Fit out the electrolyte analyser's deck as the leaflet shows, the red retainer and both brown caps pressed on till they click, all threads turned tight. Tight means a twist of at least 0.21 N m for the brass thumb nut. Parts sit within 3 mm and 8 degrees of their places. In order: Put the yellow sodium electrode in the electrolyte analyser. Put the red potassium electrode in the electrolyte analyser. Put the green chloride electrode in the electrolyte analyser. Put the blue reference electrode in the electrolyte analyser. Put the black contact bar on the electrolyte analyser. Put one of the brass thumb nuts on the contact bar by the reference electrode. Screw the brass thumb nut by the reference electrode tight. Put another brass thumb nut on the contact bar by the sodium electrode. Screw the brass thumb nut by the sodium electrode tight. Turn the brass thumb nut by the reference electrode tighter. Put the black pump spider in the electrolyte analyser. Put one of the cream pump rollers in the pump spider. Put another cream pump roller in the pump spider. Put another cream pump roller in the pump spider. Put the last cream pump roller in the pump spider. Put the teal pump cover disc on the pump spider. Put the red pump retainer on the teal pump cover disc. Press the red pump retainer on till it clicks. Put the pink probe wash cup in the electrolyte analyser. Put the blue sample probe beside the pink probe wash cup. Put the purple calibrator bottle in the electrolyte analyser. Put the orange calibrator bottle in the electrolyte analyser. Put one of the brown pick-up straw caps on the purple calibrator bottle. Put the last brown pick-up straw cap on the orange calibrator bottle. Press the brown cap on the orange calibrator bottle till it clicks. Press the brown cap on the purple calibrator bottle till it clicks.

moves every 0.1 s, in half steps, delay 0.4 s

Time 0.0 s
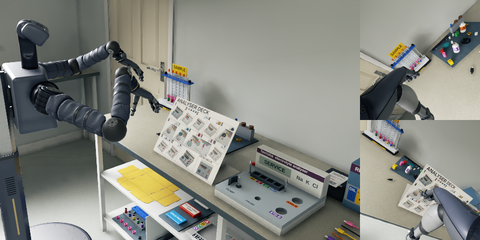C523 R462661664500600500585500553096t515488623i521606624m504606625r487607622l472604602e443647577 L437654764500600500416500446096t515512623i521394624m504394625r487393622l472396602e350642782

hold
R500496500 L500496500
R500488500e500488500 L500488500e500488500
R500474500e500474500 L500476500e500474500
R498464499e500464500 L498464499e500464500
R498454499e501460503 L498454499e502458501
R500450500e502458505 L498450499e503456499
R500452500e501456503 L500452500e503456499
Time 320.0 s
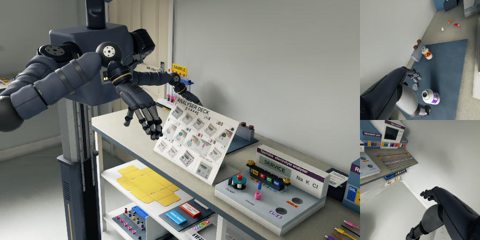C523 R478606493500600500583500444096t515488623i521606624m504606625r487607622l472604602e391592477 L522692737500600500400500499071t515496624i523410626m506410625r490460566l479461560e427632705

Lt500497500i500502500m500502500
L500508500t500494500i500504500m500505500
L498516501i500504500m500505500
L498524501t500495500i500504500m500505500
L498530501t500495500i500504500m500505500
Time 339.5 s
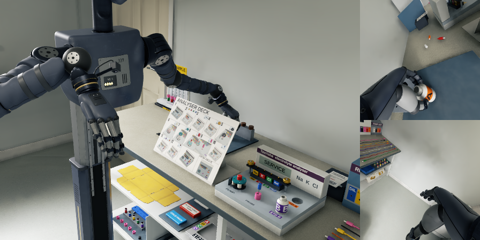C523 R458606468500600500566500425096t515488623i521606624m504606625r487607622l472604602e369592474 L574705718500600500413500549038t516482624i524429625m506429626r490460566l478461560e494628691

Lt502481496i499506498m500509497r500500497l501500497
hold
Lt501483497i499507498m500509497r500500497l501500497
Lr500500497l501500497
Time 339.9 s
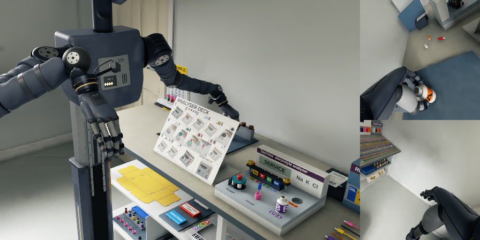C523 R458606468500600500566500425096t515488623i521606624m504606625r487607622l472604602e369592474 L574704718500600500413500549037t515483625i524431626m506430625r490460566l478461560e494628691

Lt501483497i499508498m500510497
Lr500500497l500500498
Lt501482496r500500497l500500498
L500496500t501481496m499510497l500499498
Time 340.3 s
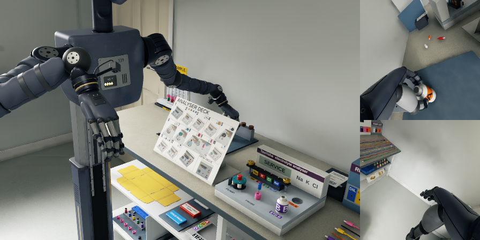C523 R458606468500600500566500425096t515488623i521606624m504606625r487607622l472604602e369592474 L574705718500600500413500549034t516480624i524432625m506431625r490460562l479461556e494628691

L500486500r500499498
L502474496t501480496i499508498l500499499
L515460481500498500500m500511496r499499499l500499499e480482517
L527450460t501479495i499509498r499499499
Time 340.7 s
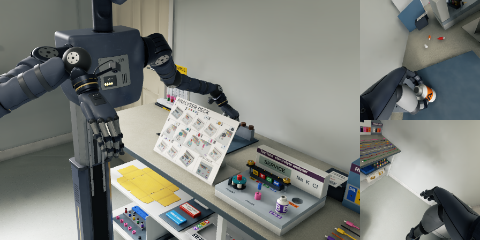C523 R458606468500600500566500425096t515488623i521606624m504606625r487607622l472604602e369592474 L574705718500600500413500549034t516480624i524432625m507431625r491460559l479461554e494628691

L545448435500496500500t501478495i499510498m500512496l500499499
L558450415500492500500r500499499
L565454401500490500500r500499499
L566458395498490499500
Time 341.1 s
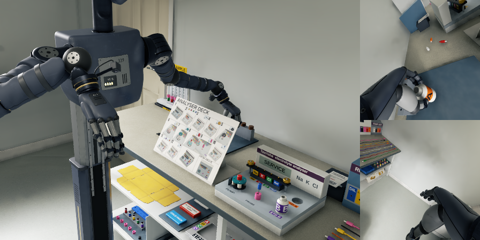C523 R458606468500600500566500425096t515488623i521606624m504606625r487607622l472604602e369592474 L576698715500600500413500549033t516480624i524432625m506431625r490459557l479459552e492626693

L562458393498490499500
L558458393500488500500e541478503
L556458392500488500500
L554458388498488499500
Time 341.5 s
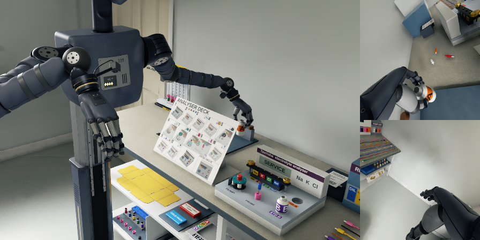C523 R458606468500600500566500425096t515488623i521606624m504606625r487607622l472604602e369592474 L588688697499600501410499544033t516480624i524432625m507431625r490458556l478459551e491622695

L550458386498486499500
L547458387500486500500
L544458385500486500500
L542458384498486499500
